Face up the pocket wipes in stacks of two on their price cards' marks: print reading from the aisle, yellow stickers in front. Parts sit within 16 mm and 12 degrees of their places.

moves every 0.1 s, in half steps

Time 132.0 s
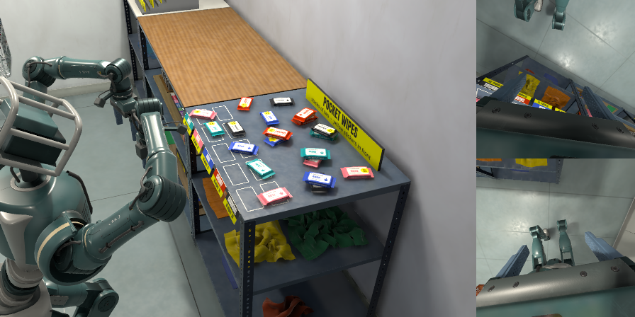C537 R445715515500600501561500421110e464672442 L412718579500600500440499580110e341676601

hold
R500496500 L500496500
R500482500e500482500 L500482500e500482500
R500466500e500464500 L500466500e500464500
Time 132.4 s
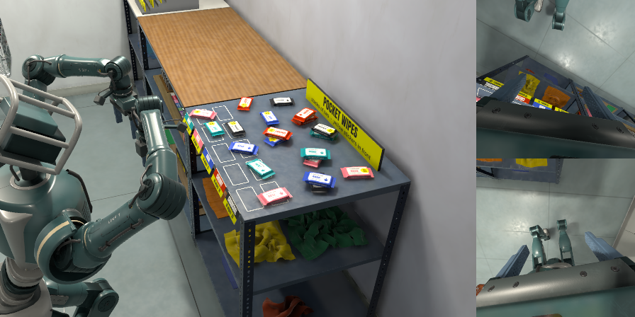C537 R445712515500600500561500421110e464671442 L412715579500600500440499580110e341674601

R500454500e500456500 L500454500e500456500
R500450500e499458502 L500450500e501456498
R500452500e499458502 L500452500e501458498
R500458500e500458500 L500458500e500460500
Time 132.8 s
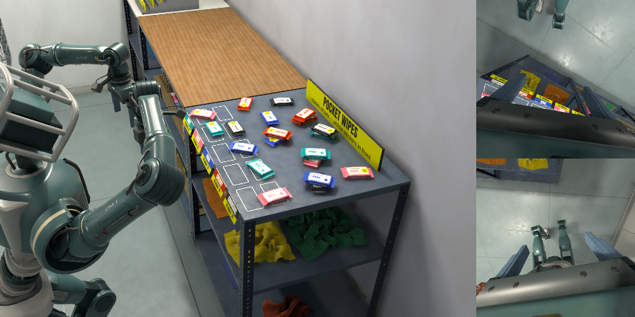C537 R445701515500600500561500421110e464661442 L412704579500600501440499580110e341665600

R500460500e500458500 L500460500e500460500
R500460500e500460500 L500462500e500460500
R500464500e500462500 L500464500e500462500
R500476500e503464500 L500474500e499464502
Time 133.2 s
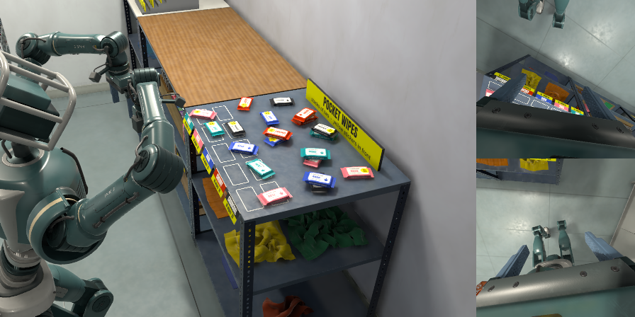C537 R445693515500600500561500421110e464653442 L412696579500600501440499580110e341656600

R500490500
hold
hold
hold
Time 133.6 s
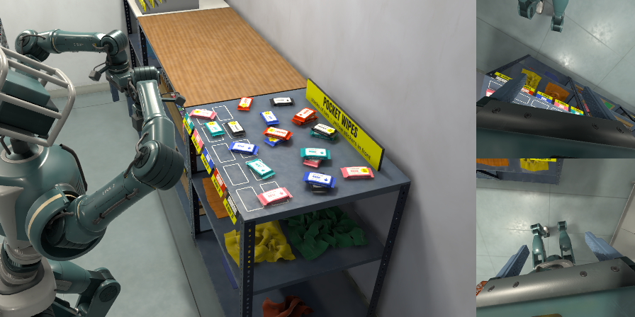C537 R445692515500600501561500421110e464650442 L412696579500600500440499580110e341654601

hold
B501500499
B506501493
B514502482
B524503469
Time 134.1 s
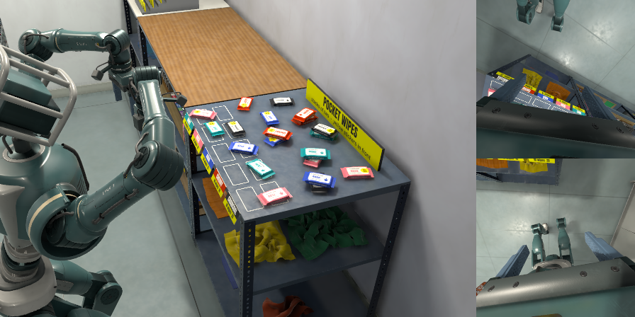C537 R447692515500600501559500420110e465650442 L415696579500600501442499581110e346654603

B533504456
B541505446
B547505439
B552505432
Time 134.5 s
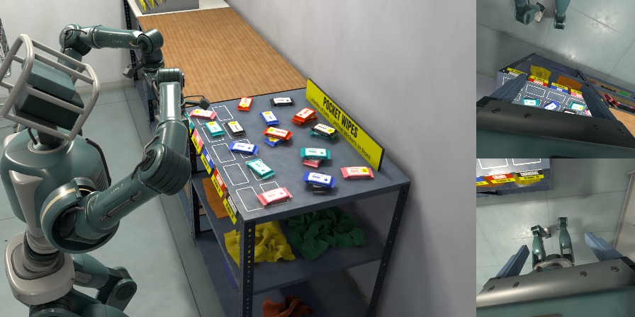C537 R461692513500600501548500412110e469650438 L438696582500600501453499588110e377654616

B556505428
B559506424
B559506423
B556505426
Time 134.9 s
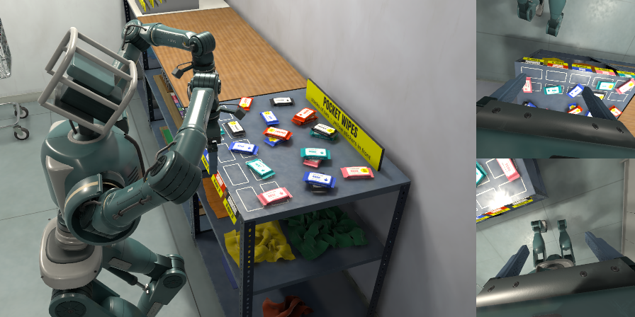C537 R487692506500600500525500403110e475650431 L481696578500600501477499597110e425654626

B553505430
B550505435
B544504442
B536504452
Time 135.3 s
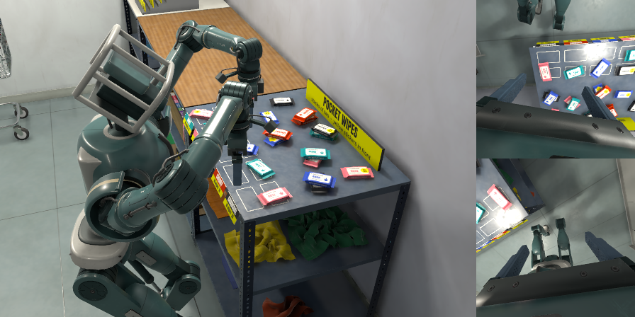C537 R505692495500600500505500400110e478650424 L513696567500600501496499600110e468653625

B528503463
B519503475
B510502487
hold
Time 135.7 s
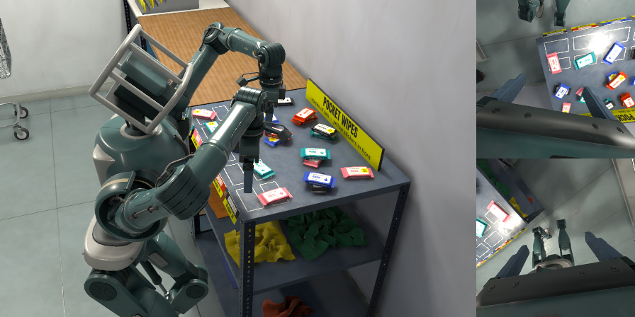C537 R511692489500600500497500400110e479650421 L526696560500600501505499600110e486653622

hold
hold
hold
L500502502500498500463
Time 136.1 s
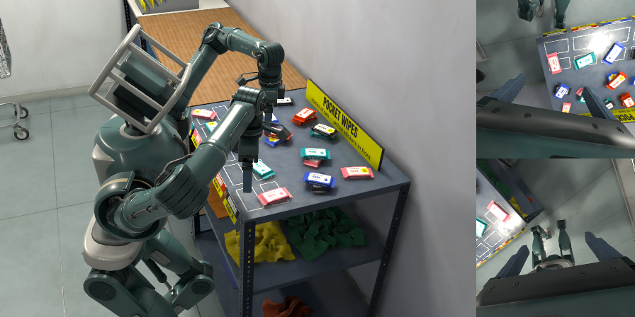C537 R511692489500600500497500400110e479650421 L526696560500600501505499600110e485654622

R498498494 L497506512500486500500
R495498482 L494516526498470500500
R485512447500502500500 L491538549498444500500
R474530411500506500500e455542425 L487560571500420500500e460528557
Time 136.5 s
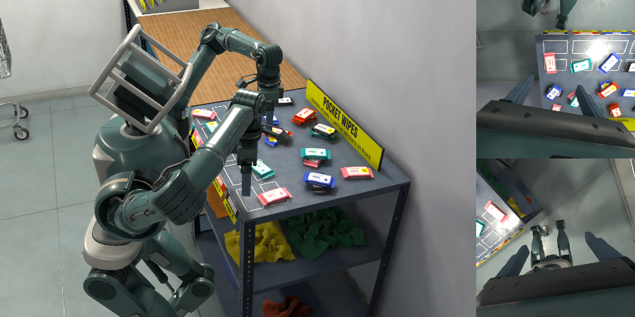C537 R509693484501600500496500400110e477653417 L524700567500600500481500598078e482656628

R467542386500506500500e438560408 L483568579500408500500e452536561
R462544374500506502500e430578406 L481568581500404502500e458558565
R462544370498506502500e424594413 L481570581500404502500e464574562
R464546370498506502500e421602427 L483572581500404502500e462584561
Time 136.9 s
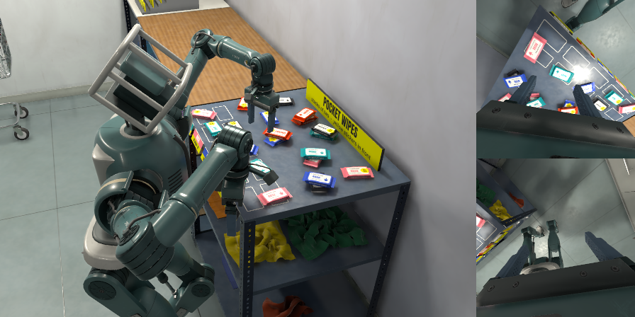C537 R503701461500600501492501400110e462669397 L521713582500600500427500569073e473668641

R464544382498506502500e424600443 L481570583500404502500e455586555
R470540402498506500500 L481570583500404500500e449592547
R482528441498504500500 L483570583502404500500
R494516474 L483572581502404502500
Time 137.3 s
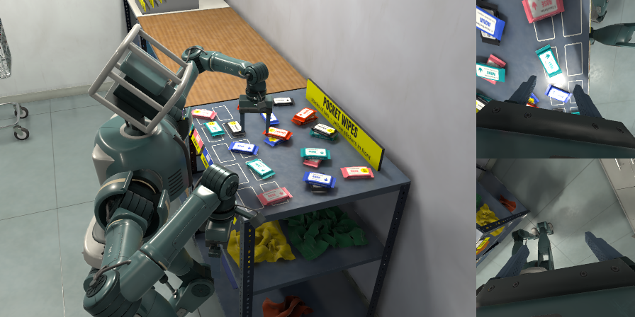C537 R496710437501600501487501401110e448688387 L517731602501600499400500494073e462688652

L483570581500404502500
R500500498 L483570581500404502500
L483570583502404502500
R500500500 L483570581502408500500e438550502
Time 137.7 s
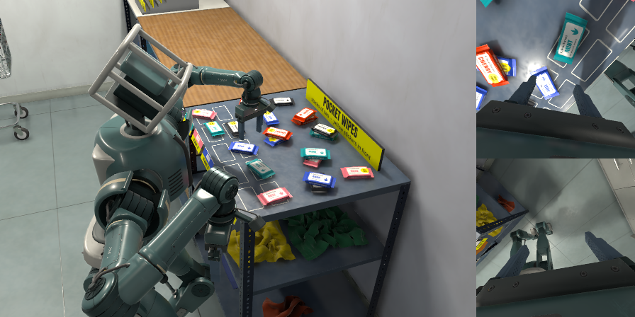C537 R496711436500600500487500401110e448689387 L513746620500600499430499429073e448705655

L485568573500416500500
L488562561500430500500
L494544536502456500500
L497524516502482500500
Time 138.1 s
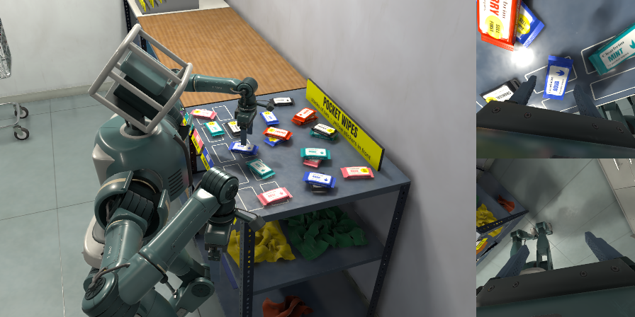C537 R496711436500600500487500401110e448689387 L510759633500600500474499403073e439711655

hold
L500502500500500500500
hold
hold
L490512495
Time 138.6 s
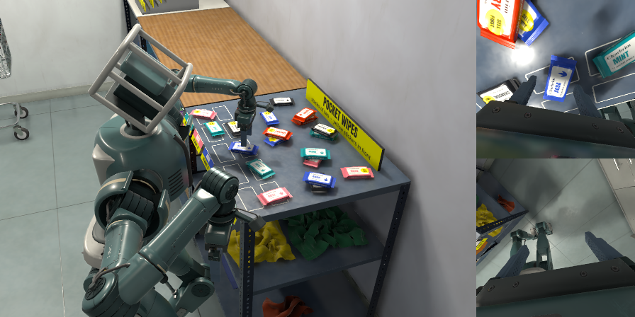C537 R496711436500600500487500401110e448689387 L510760633500600500476500403073e438711655

L479526491
L484536493
L494536498
L498532500
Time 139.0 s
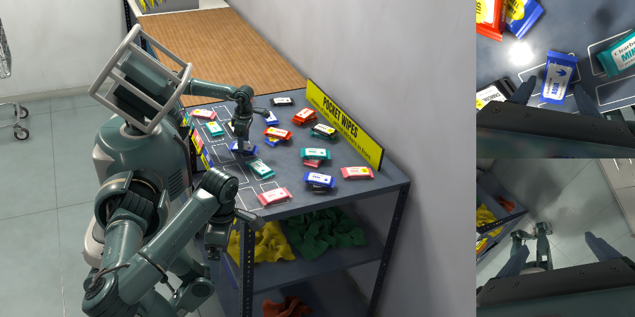C537 R496711436500600500487500401110e448689387 L507767632500600500476500403073e436712654

L500524500
L500512500
L500504500502498500500
hold
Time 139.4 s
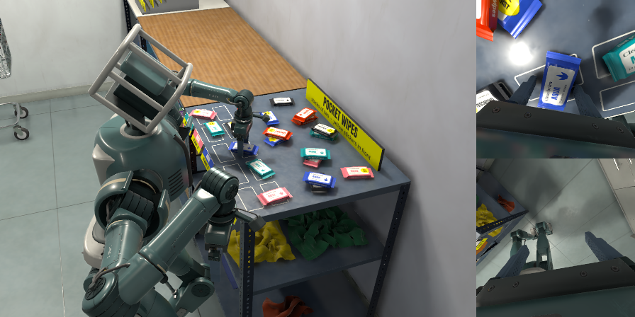C537 R496711436500600500487500401110e448689387 L507770632500600500476500403073e436712654

L500500500500500500500
hold
L500500500500500500470
L500498500
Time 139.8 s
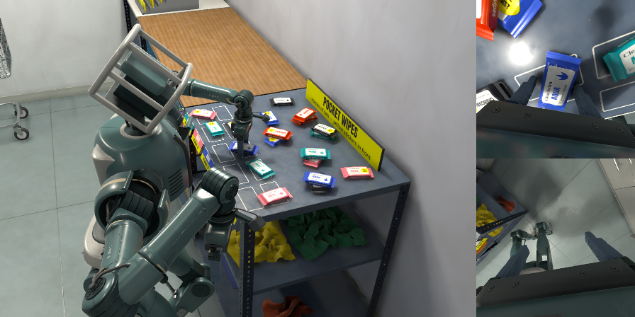C537 R496711436500600500487500401110e448689387 L507771632500600500476500403072e436712654

hold
L500498500
L502496500
hold
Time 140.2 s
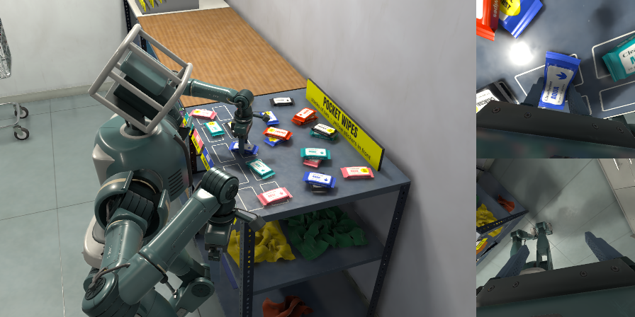C537 R496711436500600500487500401110e448689387 L507770632500600500476500403044e436712654

L500494500
L498482500498504500500
L500468500498514500500
L502462504500538500500
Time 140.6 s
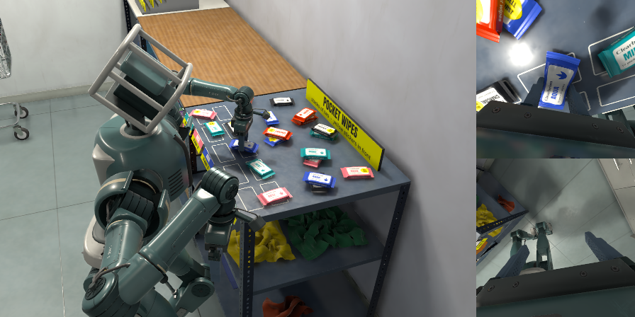C537 R496711436500600500487500401110e448689387 L507766632500600500472500404044e436712654

L503466508500564500500
L503482512500582498500e498500500
L503494512500590498500e498502500
L503500512500586500500e500504500
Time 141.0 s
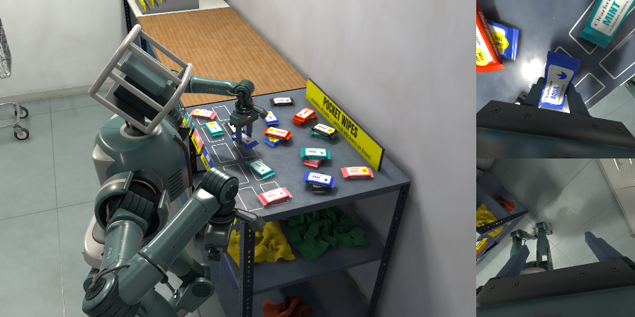C537 R496711436500600500487500401110e448689387 L508762634500600500425500434044e435711654

L503500510500572500500
L502500506500544500500
L500500502500518500500
L500500500500506500500
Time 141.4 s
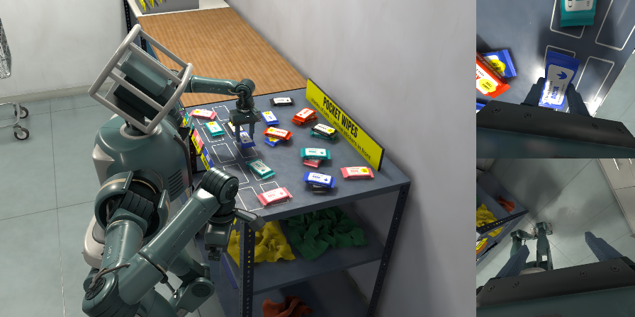C537 R496711436500600500487500401110e448689387 L508762636500600499406500465044e436711654

hold
hold
hold
hold
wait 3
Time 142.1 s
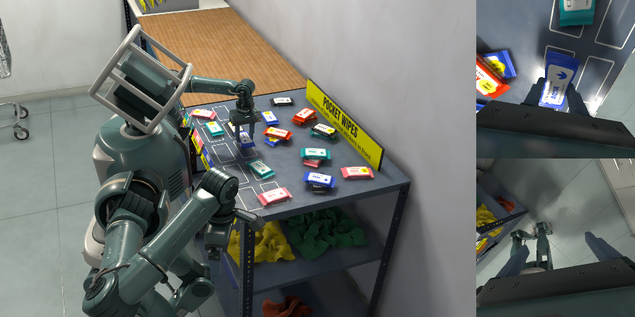C537 R496711436500600500487500401110e448689387 L508762636500600499406500466044e436711654

L500500498502500500500
hold
L500500500
hold
L500502500
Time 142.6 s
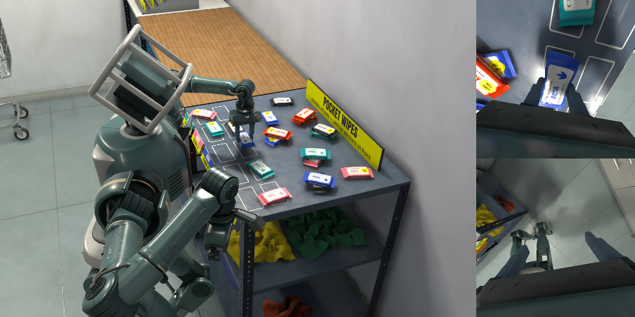C537 R496711436500600500487500401110e448689387 L508762636500600500406500466044e436711655

L500522502
L502542504
L502540504
L500528500
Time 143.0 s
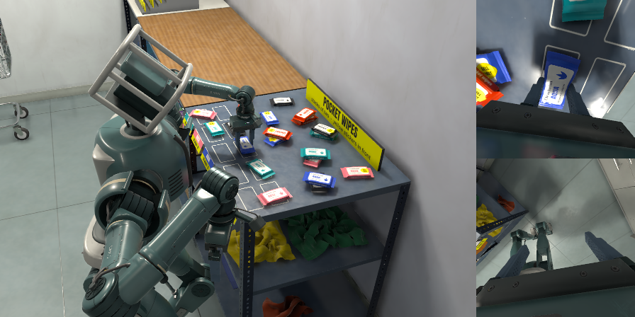C537 R496711436500600500487500401110e448689387 L508769636500600500406500466044e436711655

L500512500
hold
L500500500
hold
L500500500498500500530
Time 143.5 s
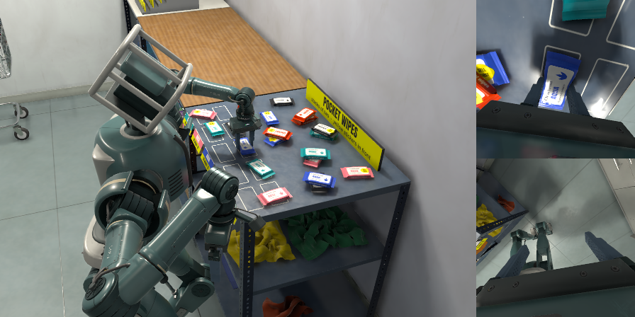C537 R496711436500600500487500401110e448689387 L508770636500600500406500466044e436711655

L500498500
hold
L500496500
L500494500
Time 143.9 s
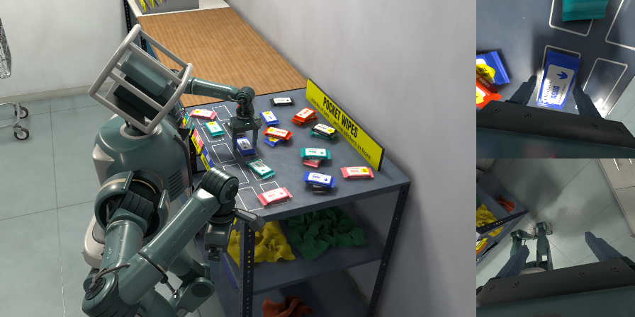C537 R496711436500600500487500401110e448689387 L508769636500600499406500466074e436711655

L500480500
L496464502500498498500
L481454517496498498500e472522494
L460458537492498497500
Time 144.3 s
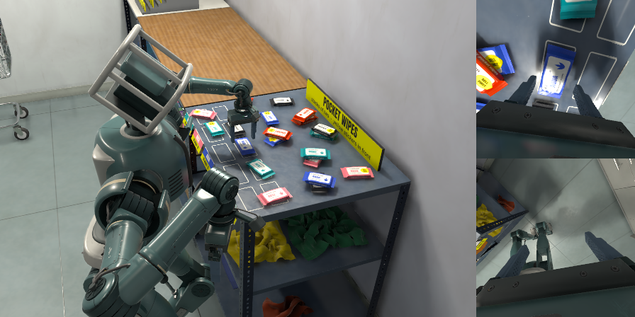C537 R496711436500600500487500401110e448689387 L507763638501600498406500465074e433713654

L438474560486496495500
L421494577484494493500
L413504584482494493500e414520465
L413504584482494493500e422494469
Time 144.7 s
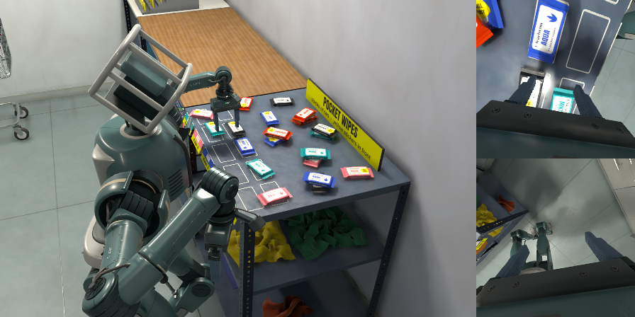C537 R496711436500600500487500401110e448689387 L491760653506599486408500461074e415720648

L421504577484496493500e442488476
L434504564488496493500e463490482
L460506539492498497500e479486491
L483508515e488484497
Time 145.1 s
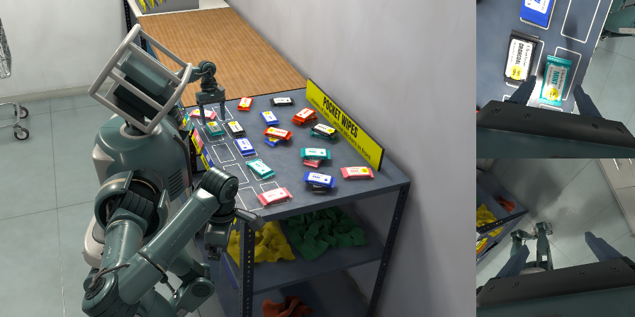C537 R496711436500600500487500401110e448689387 L476761667511596476409500459074e405717643

L496506504
hold
hold
hold
L504522502
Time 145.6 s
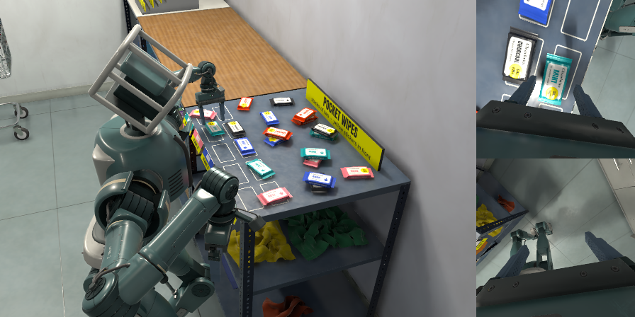C537 R496711436500600500487500401110e448689387 L476761667511596476409500459074e405716644

L504544504502498500500
L502542504
L500526500
L500512500
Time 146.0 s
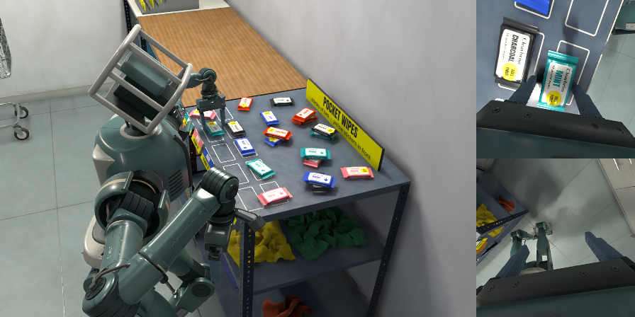C537 R496711436500600500487500401110e448689387 L477769667511597477409500458074e405717644

hold
hold
L500500500
L500500500500500500470
hold
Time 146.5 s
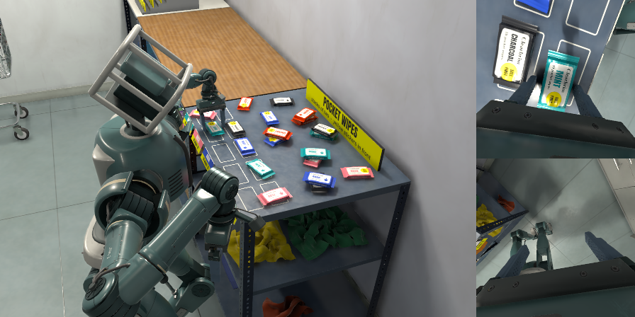C537 R496711436500600500487500401110e448689387 L477770668511597477409500458070e405717644

L500498500
hold
L500496500
hold
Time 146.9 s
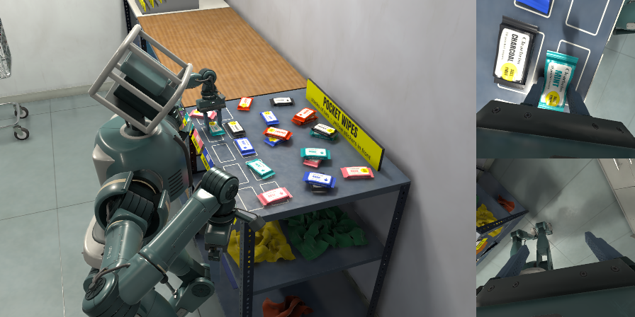C537 R496711436500600500487500401110e448689387 L476769668511597477409500458044e405717644

L500494500
L502480502500496502500
L507462510500486502500e506500504
L518442529498462500500e512498507
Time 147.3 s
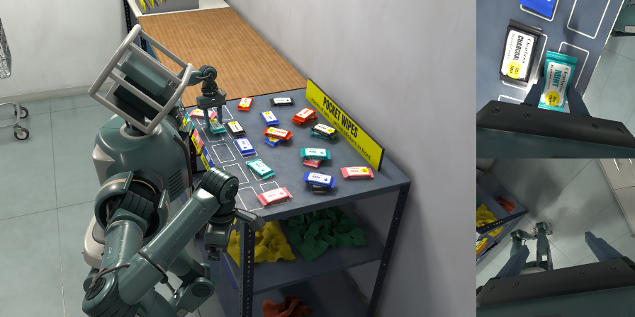C537 R496711436500600500487500401110e448689387 L477766668511597477410500456044e406716644

L531434550498434500500e521492513
L540454564500414500500e527490516
L543482571500406500500e529492516
L545496575500402500500e531492516
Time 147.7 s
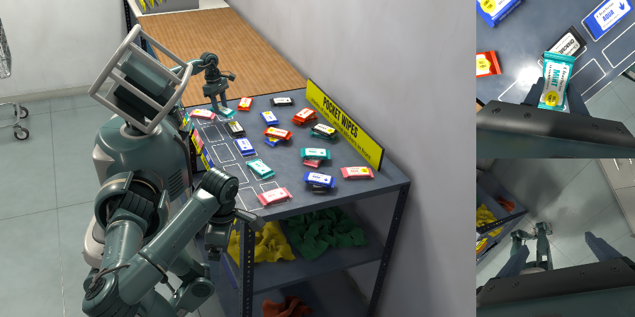C537 R496711436500600500487500401110e448689387 L485755681522597487452500412044e411714647

L545500575500400502500e537490518
L545500575500400502500e541488517
L543500575502400500500e547484519
L543500573502400500500e553480519
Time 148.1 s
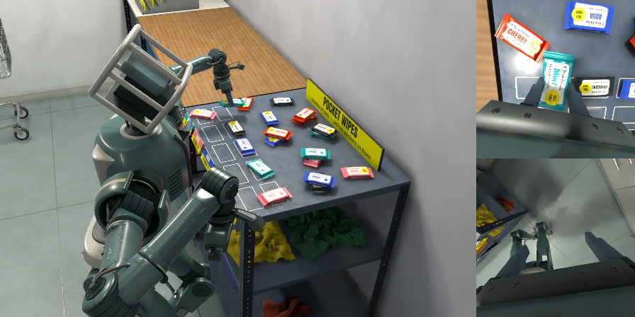C537 R496711436500600500487500401110e448689387 L495755698525597506525499403044e421711651

L543502573502400502500e567476520
L543502575500400502500e581476517
L541500574502402500500e593474516
L536500566502412500500
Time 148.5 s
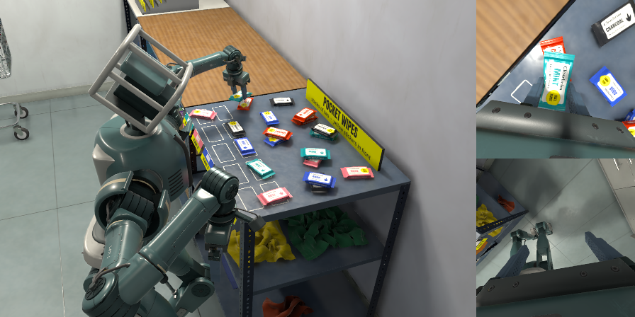C537 R496711436500600500487500401110e448689387 L504755714514597521584499446044e438706655

L532502556502426502500
L518504535502454502500
L507504516502480500500
L500504506502494500500
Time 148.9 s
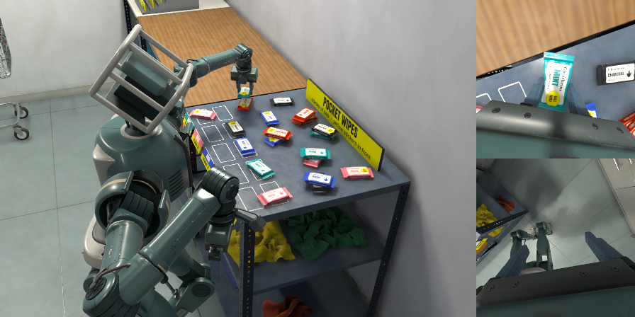C537 R496711436500600500487500401110e448689387 L508756721505597525598500480044e452702655

hold
L500500500
hold
hold
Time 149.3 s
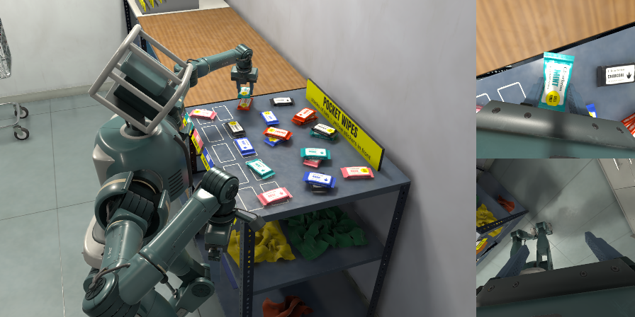C537 R496711436500600500487500401110e448689387 L509756722505597525598500481044e453702655

hold
L502524494500506500500
L501546490500510500500
L499544492
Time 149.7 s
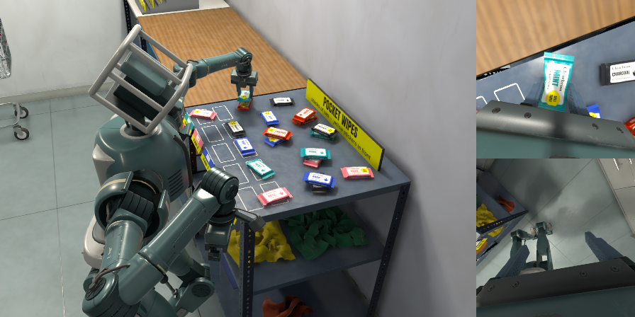C537 R496711436500600500487500401110e448689387 L509761721506597525597500477044e452703655

L500528498
L502512500
L500504500
hold
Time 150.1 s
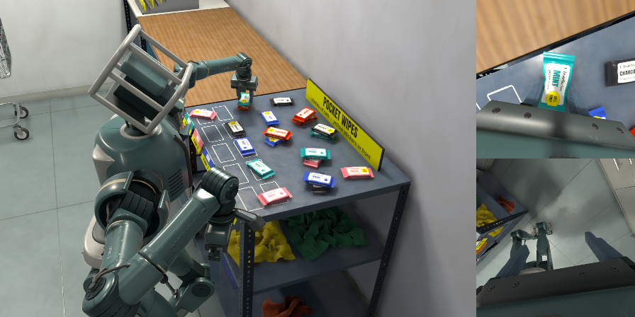C537 R496711436500600500487500401110e448689387 L509765720506597525597500476044e452703655

L500500500
L500500500500500500529
L500498500
hold
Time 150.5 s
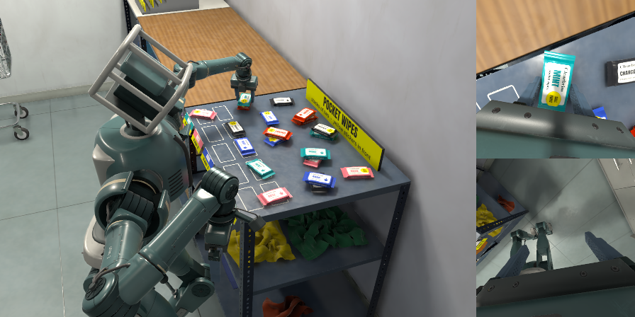C537 R496711436500600500487500401110e448689387 L509765720506597525597500476061e452703655

L500498500
L500494500
L500480500500500498500
L504468496
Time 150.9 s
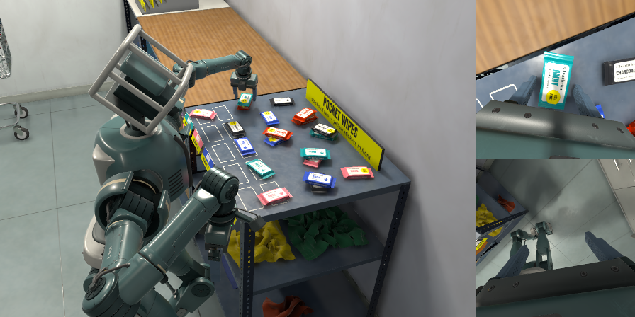C537 R496711436500600500487500401110e448689387 L509762720507597525597500476073e451703655

L515470481496492500500
L532478464490480503500
L550490441484470503500
L565496424480462501500
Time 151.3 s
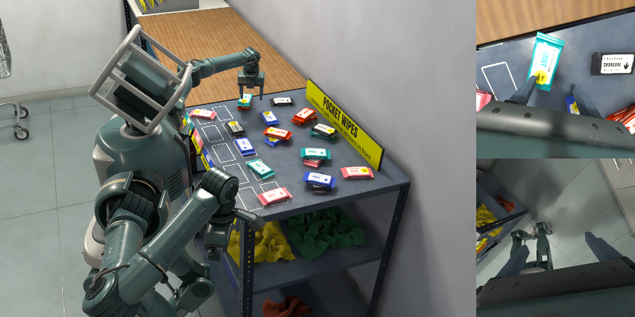C537 R496711436500600500487500401110e448689387 L517758710502598517600499493073e456702655

L571498417480458499500
L571500419480458499500e557488484
L563508426480462497500e551490485
L552516441484468497500
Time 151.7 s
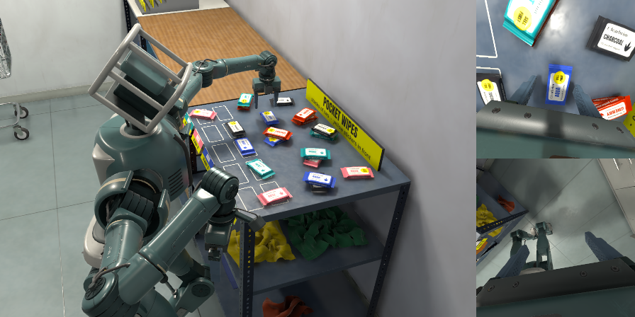C537 R496711436500600500487500401110e448689387 L532759694500600503597500523073e468700652

L532516464490480497500
L513512487496490498500
L502508498
hold
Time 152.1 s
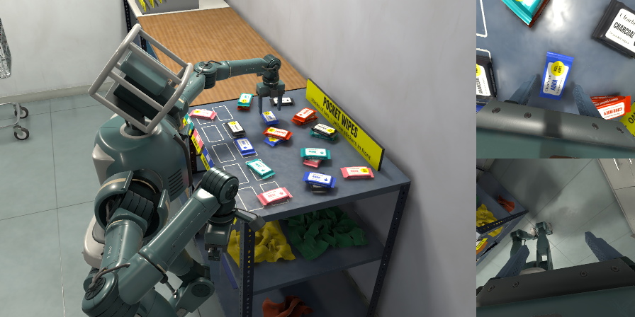C537 R496711436500600500487500401110e448689387 L534761690500600500595500530073e471701651

hold
hold
L500526496
L500550494
L498548496
